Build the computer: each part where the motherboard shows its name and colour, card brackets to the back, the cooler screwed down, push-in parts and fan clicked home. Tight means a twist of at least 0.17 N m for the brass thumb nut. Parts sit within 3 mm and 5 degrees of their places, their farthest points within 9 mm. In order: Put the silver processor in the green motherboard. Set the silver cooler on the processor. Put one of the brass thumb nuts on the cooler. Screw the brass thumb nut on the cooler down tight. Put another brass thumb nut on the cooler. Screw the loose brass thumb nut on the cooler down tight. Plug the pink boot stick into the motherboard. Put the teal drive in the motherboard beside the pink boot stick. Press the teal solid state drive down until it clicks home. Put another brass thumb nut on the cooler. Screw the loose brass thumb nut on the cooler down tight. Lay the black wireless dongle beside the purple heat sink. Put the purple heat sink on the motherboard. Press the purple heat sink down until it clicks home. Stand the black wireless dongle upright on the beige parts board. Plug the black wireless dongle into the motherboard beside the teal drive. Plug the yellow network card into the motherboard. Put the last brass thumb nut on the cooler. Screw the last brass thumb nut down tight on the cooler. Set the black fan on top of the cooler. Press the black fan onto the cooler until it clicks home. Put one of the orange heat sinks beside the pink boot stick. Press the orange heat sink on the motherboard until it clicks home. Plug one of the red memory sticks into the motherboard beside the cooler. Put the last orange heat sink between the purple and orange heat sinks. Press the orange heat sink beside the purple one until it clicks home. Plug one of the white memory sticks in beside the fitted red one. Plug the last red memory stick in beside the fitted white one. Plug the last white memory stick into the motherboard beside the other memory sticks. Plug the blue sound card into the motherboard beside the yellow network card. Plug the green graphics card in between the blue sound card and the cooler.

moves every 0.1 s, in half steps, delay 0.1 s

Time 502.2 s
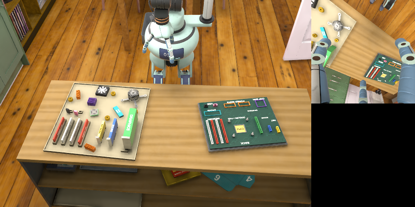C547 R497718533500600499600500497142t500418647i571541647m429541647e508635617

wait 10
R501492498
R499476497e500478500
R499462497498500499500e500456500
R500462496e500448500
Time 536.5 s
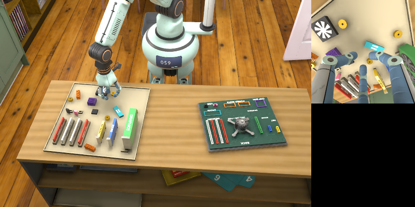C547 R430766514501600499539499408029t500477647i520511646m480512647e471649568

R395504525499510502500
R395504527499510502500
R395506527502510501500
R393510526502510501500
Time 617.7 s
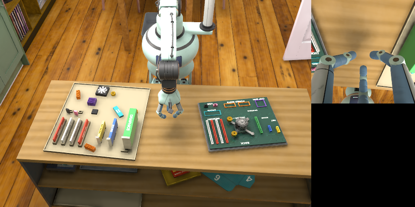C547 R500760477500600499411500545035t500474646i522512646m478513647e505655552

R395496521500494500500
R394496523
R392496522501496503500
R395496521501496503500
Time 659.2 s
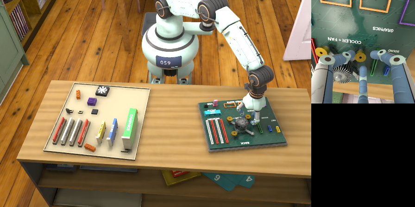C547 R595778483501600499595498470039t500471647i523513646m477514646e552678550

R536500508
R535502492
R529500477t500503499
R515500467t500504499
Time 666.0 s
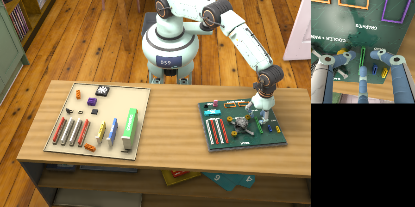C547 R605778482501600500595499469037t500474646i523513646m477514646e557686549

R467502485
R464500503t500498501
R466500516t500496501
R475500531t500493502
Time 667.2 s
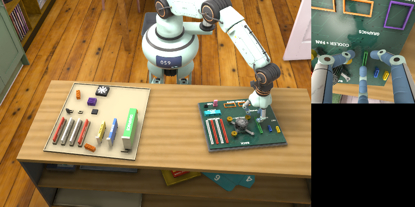C547 R603778485501600500595499469039t500471647i523513646m477514646e556682551

R491500462
R477502471
R467502485
R465500501t500497501
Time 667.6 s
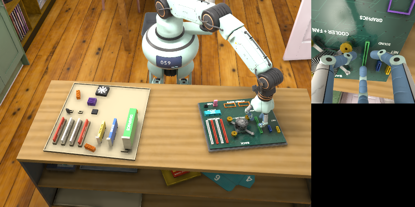C547 R602778478501600500595499469036t500476646i523513646m477514646e556688548

R466500516
R475500531t500493502
R489500539t500493502
R509500538t500496501
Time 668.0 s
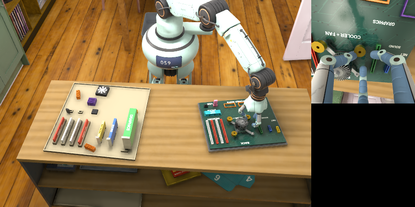C547 R595778480501600499595498469037t500474646i523513646m477514646e552681548

R523498529t500499500
R532500513t500501500
R534502501t500502499
R532502485t500503499
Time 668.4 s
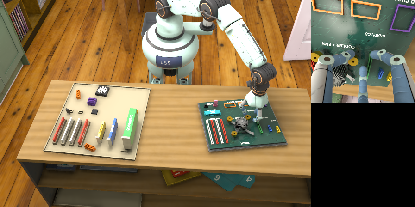C547 R599778486501600499595499469040t500470647i523513646m477514646e554678551

R526500474t500504499
R510500465
R492500460
R478502470
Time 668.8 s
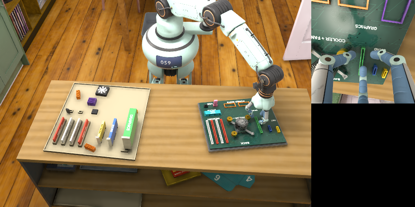C547 R605778482501600499595499469037t500474646i523513646m477514646e557686549

R467502485
R464500503
R466500516t500496501
R475500531t500493502
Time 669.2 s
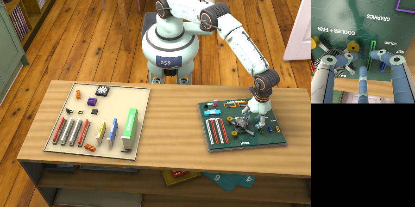C547 R599778478501600499595498469034t500479645i523513646m477514646e554686547

R485500537t500492503
R498500527
hold
Rt500501499
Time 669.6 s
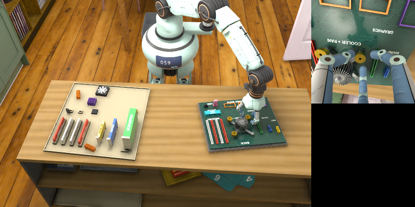C547 R595778484501600499595498470039t500471647i523513646m477514646e552678550

Rt500502499
R501500503t500502499
R510500513
R522500520
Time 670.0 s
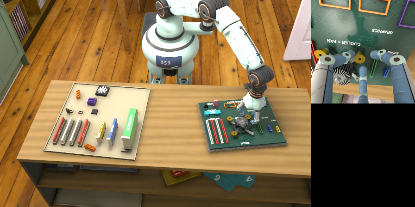C547 R595778484501600499595499469038t500472647i523513646m477514646e552678550

R533500515
R536500501
R532500485t500503499
R524500473
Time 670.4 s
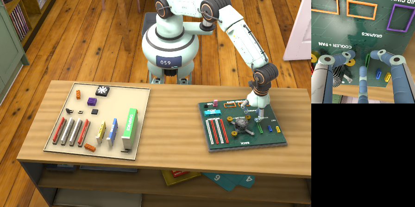C547 R602778486501600499595499469039t500472647i523513646m477514646e556681551

R510500465
R493502463t500501500
R477502471
R467502485t500498501
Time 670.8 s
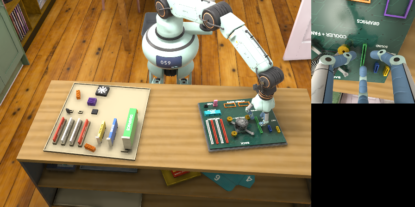C547 R604778480501600500595499469036t500475646i523513646m477514646e557688548

R465500501
R466500516t500495502
R475500531t500493502
R489500539t500492502
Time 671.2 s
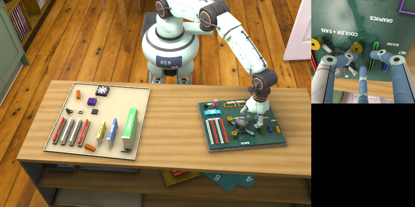C547 R597778479501600499595498469035t500478645i523513646m477514646e553684548

R509500538t500496501
R523500529t500499500
R531500514t500502499
R536500501t500503499
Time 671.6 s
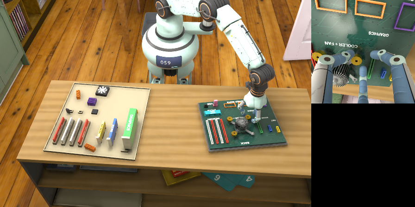C547 R598778486501600499595498469040t500470647i523513646m477514646e553677551

R532500485
R524500473t500503499
R510502465
R491500462t500502500
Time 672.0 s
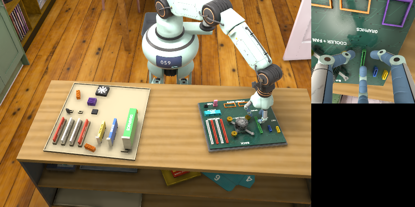C547 R604778484501600500595499469038t500472646i523513646m477514646e557684550

R477494465
R465488473t500499501
R461490495t500499500
R460496519t500499500
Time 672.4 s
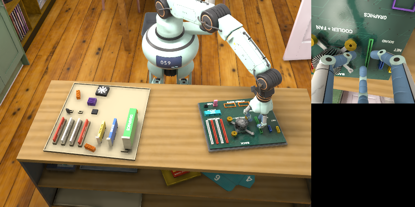C547 R600777477501600500595499469037t500474646i523513646m477514646e554688547

R471498536t500499500
R486498542
R495500528499490502500
R498504510499478502500
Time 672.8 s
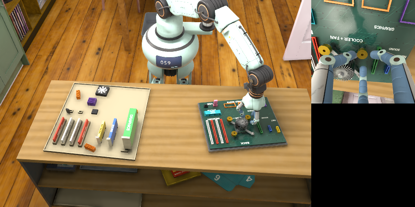C547 R594776483501600499595498469037t500473646i523513646m477514646e551677550

R497506501500472500500
R498506499500468500500
R498504499500468500500
R500504500500468500500
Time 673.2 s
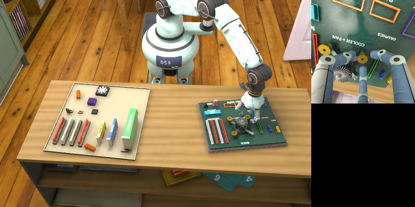C547 R594777484501600499599499488037t500473646i523513646m477514646e551676550

R500504500500468500500
R500506500500470500500
R500506500500472500500
R497504501500474500500
